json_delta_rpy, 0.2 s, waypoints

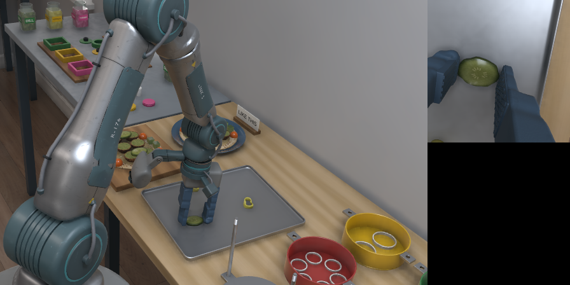R 435 54 18, -8 6 -99, -79 60 10, 43. Base. Camera -392 -594 868, 70 50 -52, 62 -78 9

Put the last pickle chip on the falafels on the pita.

{"arm": {"position": {"x": -0.1, "y": 0.2, "z": 1.4}, "grip": 0.45}, "base": {"forward": 0.0, "left": -0.1, "turn_left": 0.0}}
